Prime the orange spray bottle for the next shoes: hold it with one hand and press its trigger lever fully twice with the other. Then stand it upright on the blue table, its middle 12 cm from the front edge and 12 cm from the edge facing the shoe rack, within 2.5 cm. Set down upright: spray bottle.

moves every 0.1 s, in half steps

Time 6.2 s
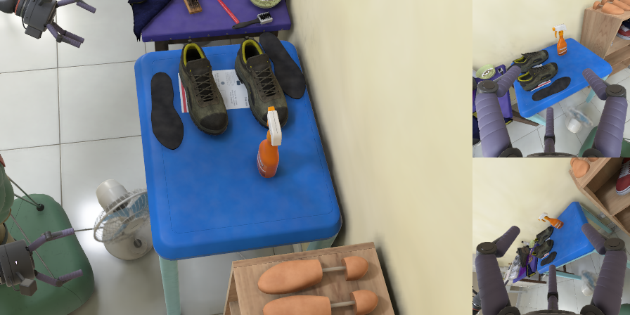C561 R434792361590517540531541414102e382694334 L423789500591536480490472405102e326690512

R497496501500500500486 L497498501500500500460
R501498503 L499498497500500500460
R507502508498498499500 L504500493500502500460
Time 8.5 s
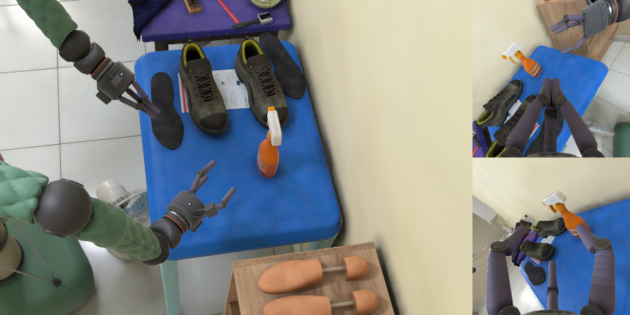C561 R509824421558505581579517442088e437742360 L468807452577546455451497413002e370708494

R594538576496482491500 L538514457507512499500
R588536570495484493500 L525508470504508500500
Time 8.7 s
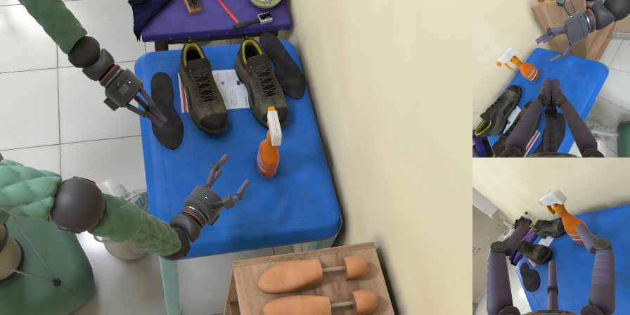C561 R518828428554505584583514446088e441749365 L472808448575547453447499415002e374711491

R568528556495486493500 L513502484
R546516537 L503498495501502498500
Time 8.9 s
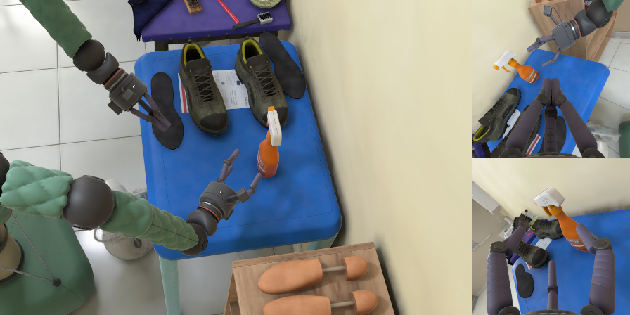C561 R525831433549505587586511450088e443757370 L474809446574547452446500416002e375712490

R524506519
R510500507 L496496500
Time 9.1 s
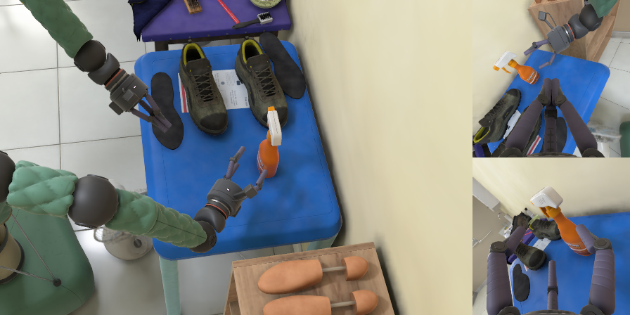C561 R527832435548505588587510452088e444760372 L474809446574547452446500416002e375712490

R501498503500500500500
hold
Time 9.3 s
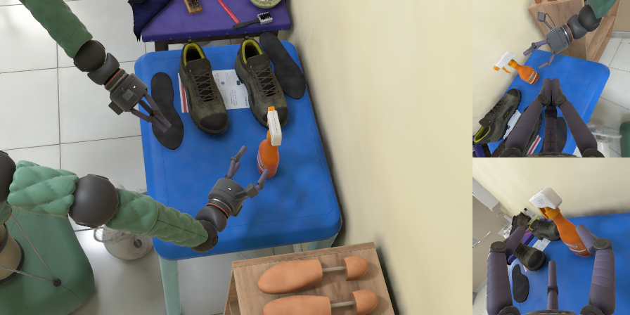C561 R528832436548505587587510452088e444760372 L474809446574547452446500416002e375712490

hold
hold
hold
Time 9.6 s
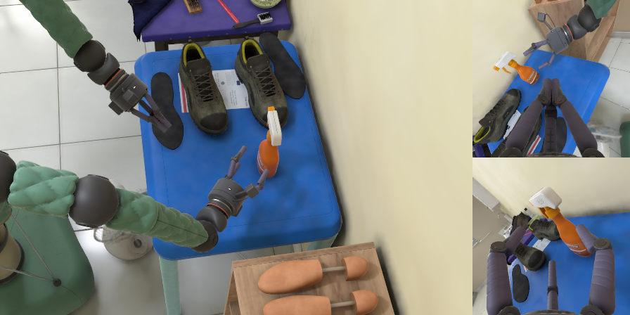C561 R528832436548505588587510452088e444761372 L474809446574547452446500416002e375712490

hold
R496494500 L495496502
R496492500 L495494502
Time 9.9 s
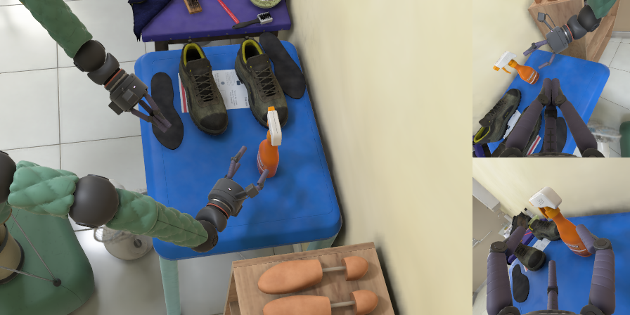C561 R528832436548505588587510452088e444761372 L474809446574547452446500416002e375712490

hold
hold
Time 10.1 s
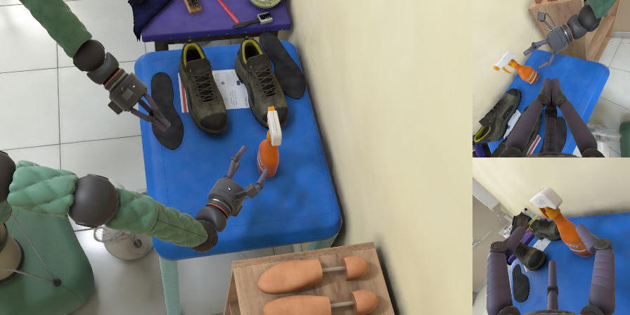C561 R528832435548505588587510452088e444760372 L474809446574547452446500416002e375712490

hold
R498496504
R503500508
R510506519
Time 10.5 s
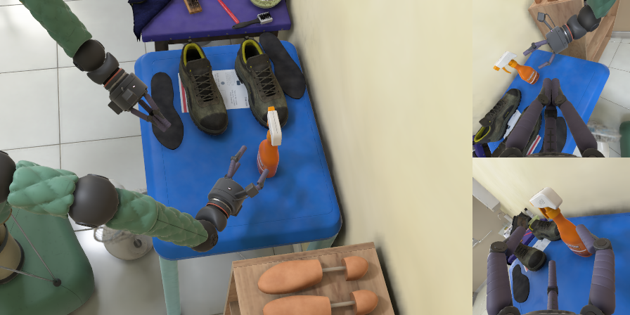C561 R528832436548505588587510452088e444760372 L474809446574547452446500416002e375711490

R518512530
R527512543
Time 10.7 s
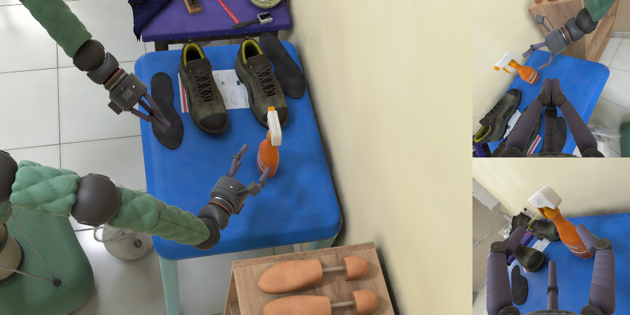C561 R529833438548505588587510452088e445763374 L474809446574547452446500416002e375711490

R532508555
R535506563
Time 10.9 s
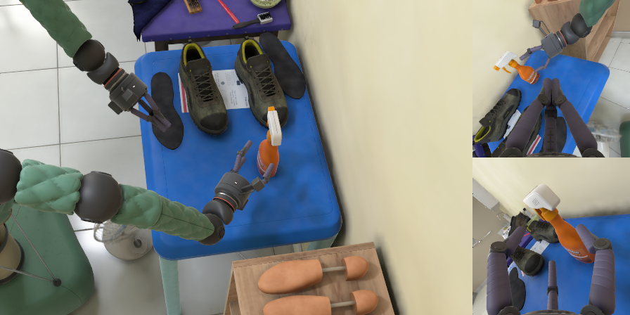C561 R532835442548505588587510452088e445766377 L474809446574547452446500416002e375711490

R536502566 L496496500
R533500558
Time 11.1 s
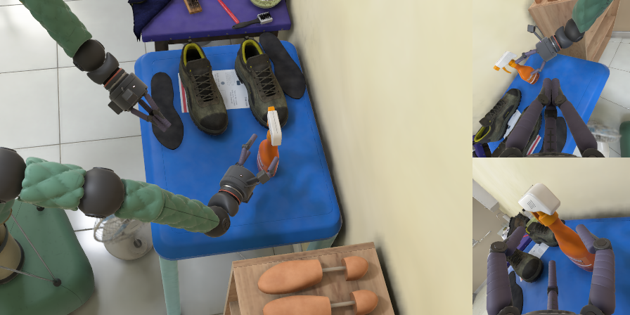C561 R536835448548505588587510452088e445770382 L474809446574547452446500416002e375711490

R530498547498500499460
R523496530498500499460
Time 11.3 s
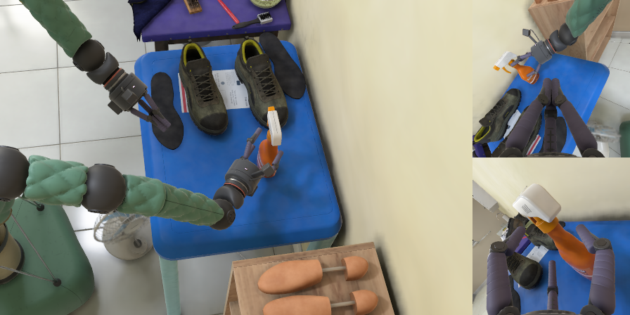C561 R538836452548505588587510452088e445774386 L473809446574547452446500416002e375711490

R513496518500502500460
R505496507500502500460
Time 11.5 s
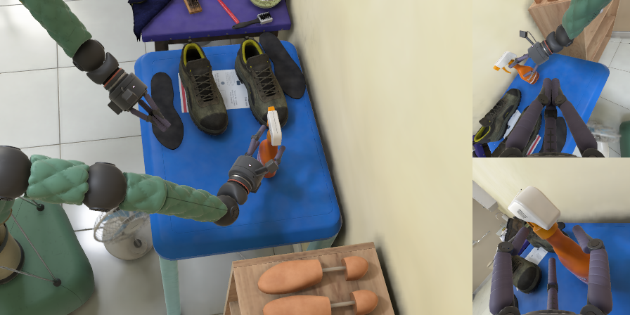C561 R540836454547505588587510452078e445776387 L473809446574547452446500416002e375711490

R499496502500502500466
hold
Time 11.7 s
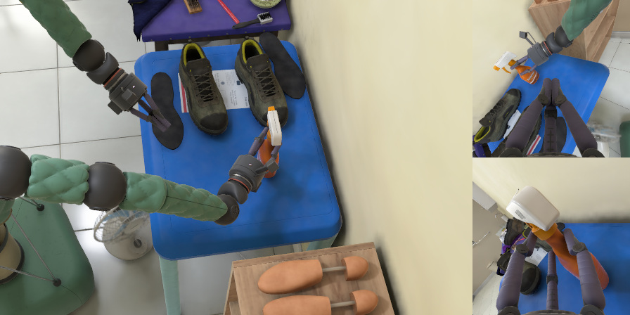C561 R541836455548505588587510452049e445776388 L473809446574547452446500416002e375711490

hold
hold
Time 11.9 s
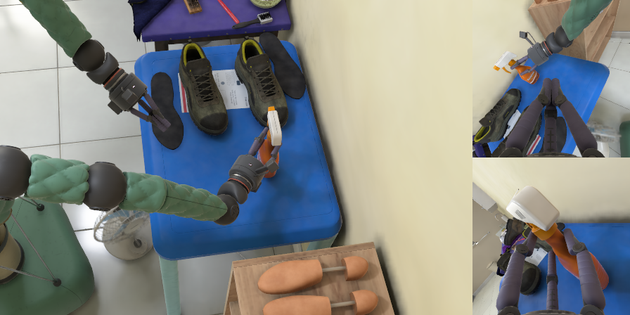C561 R541836455548505588587510452048e445776388 L473809446574547452446500416002e375711490

hold
R497494501
hold
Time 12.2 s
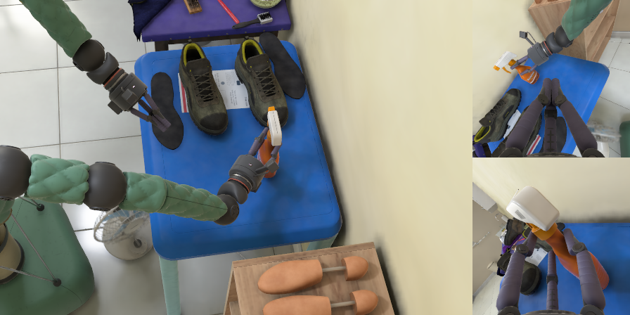C561 R541836455548505587587511452048e445776388 L473809446574547452446500416002e375711490

R497492501
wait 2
R497488501
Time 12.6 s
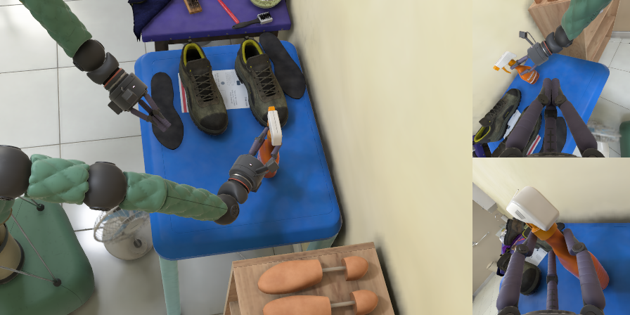C561 R541836455548506587587510451048e445776388 L474809446574547452446500416002e375711490

R496480500
R492464498
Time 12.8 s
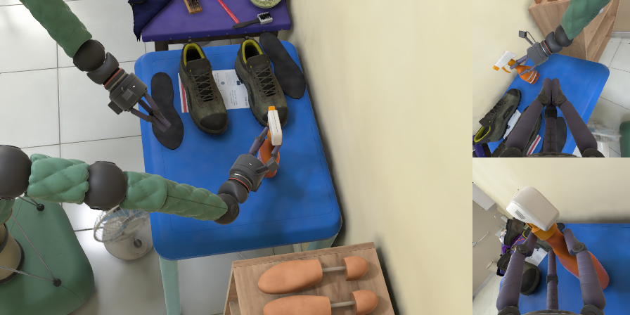C561 R541836455548506587587510451048e445775387 L474809446574547452446500416002e375711490

R486448493
R472438481501498498500
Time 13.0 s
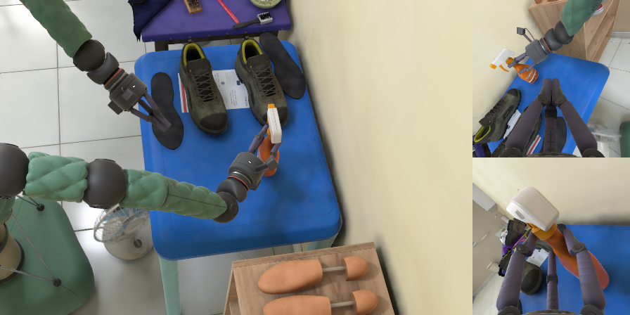C561 R540831454549506587587510451048e446770386 L474809446574547452446500416002e375711490

R456438468
R435454453
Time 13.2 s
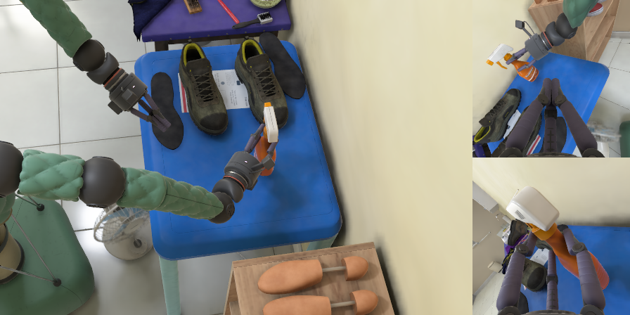C561 R538827452548506587587510451048e446763383 L473809446574547452446500416002e375711490

R418470442
R408484434
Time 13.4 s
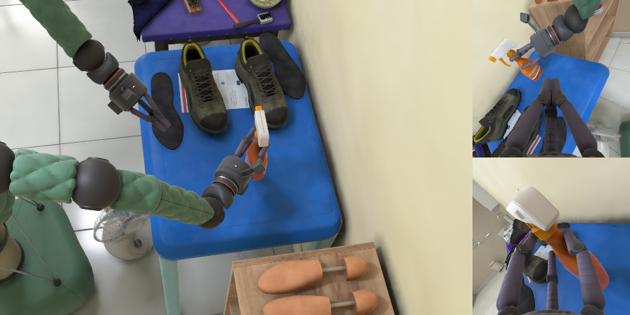C561 R529825446548506587587510451048e445755379 L473809446574547452446500416002e375711490

R404490432
R405494431
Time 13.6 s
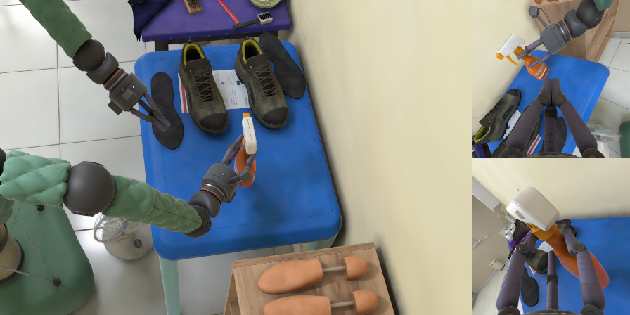C561 R521824440548506587587510451048e443750374 L473809446574547452446500416002e375711490

R405494431
R404494432
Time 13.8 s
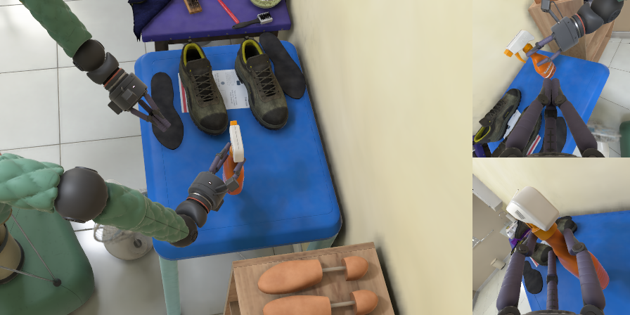C561 R514824434548506587587510451048e441746369 L473809446574547452446500416002e375711490

R404494432
R404496432
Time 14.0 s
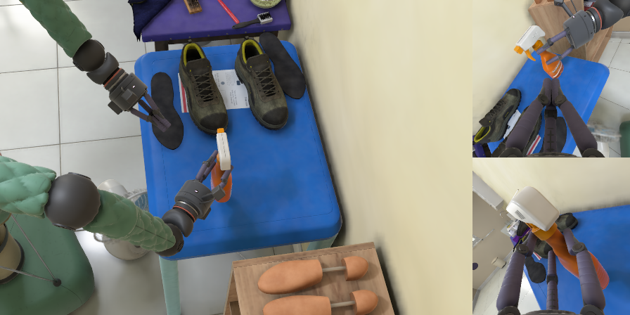C561 R506824428548506587587510451048e438743364 L473809446574547452446500416002e375711490

R409496432
R416496441
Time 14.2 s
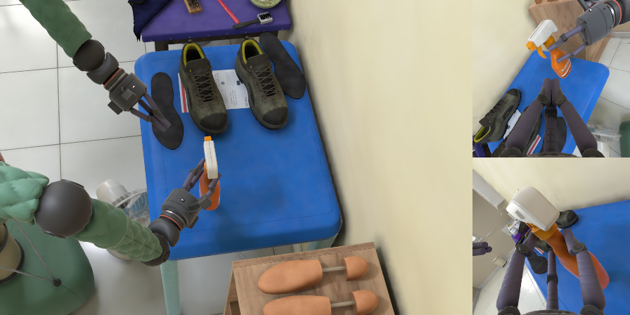C561 R498824422548506587587510452048e436741359 L473809446574547452446500416002e375711490

R429496450
R449496467
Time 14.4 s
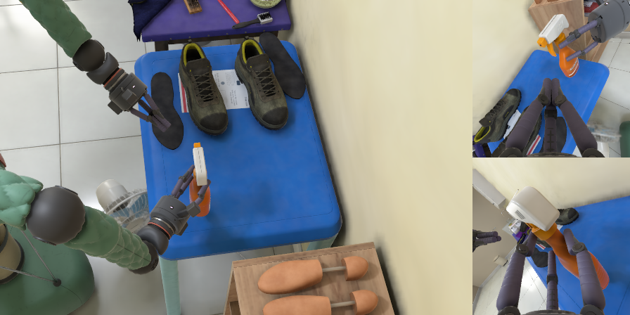C561 R493824418548506588587510452048e434739355 L473809446574547452446500416002e375711490

R470496480
R484496492
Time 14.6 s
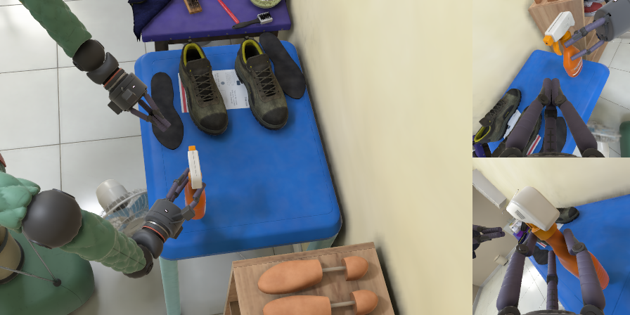C561 R491824416548506588587510452048e432738353 L473809446574547452446500416002e375711490

hold
R496494500
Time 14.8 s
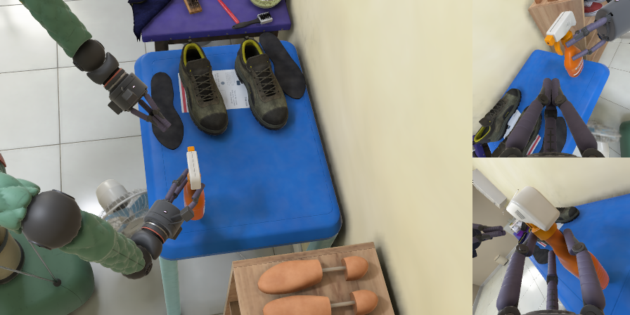C561 R490824416548506588587510452048e432739353 L473809446574547452446500416002e375711490

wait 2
L502498496
L509504491
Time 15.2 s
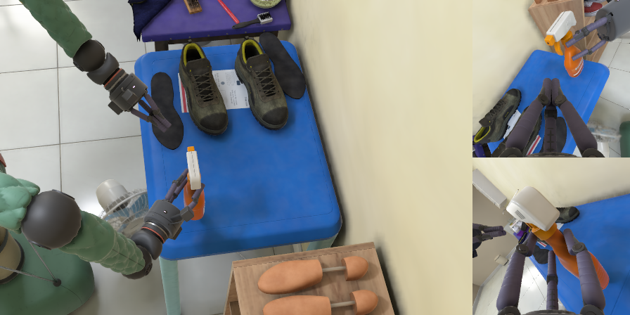C561 R490824416548506588587510452048e432738353 L474809446574547452446500416002e375712490

L524512479
L539522468
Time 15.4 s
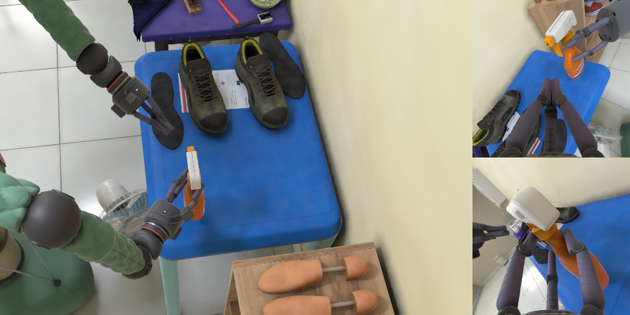C561 R490824416548506588587510452048e432738353 L475810445574547452446500416002e377713489

L553530458
L559534452
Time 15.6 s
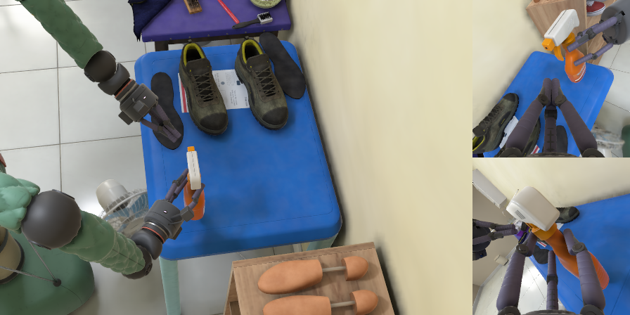C561 R490824416548506588587510452048e432738353 L481813440574547452446500416002e380717486

R497494501501500498500 L557532451
L551528454500498500500
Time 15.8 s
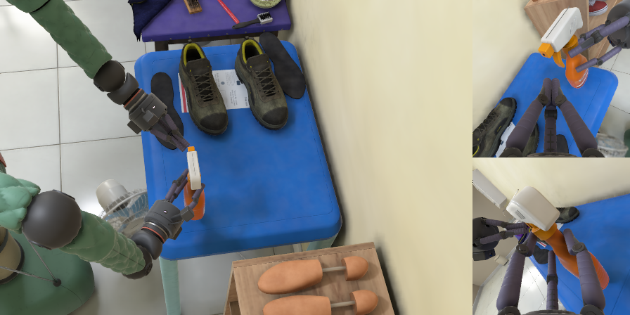C561 R490824416548505588587510452048e432738353 L487817436574547452446500416002e384721483

L537518459
L524510463
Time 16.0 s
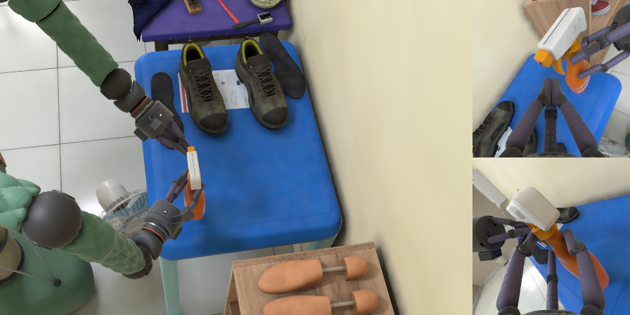C561 R490824416548505588587510452048e432739353 L490818433574547452446500416002e387725480

L512502464
L506498467
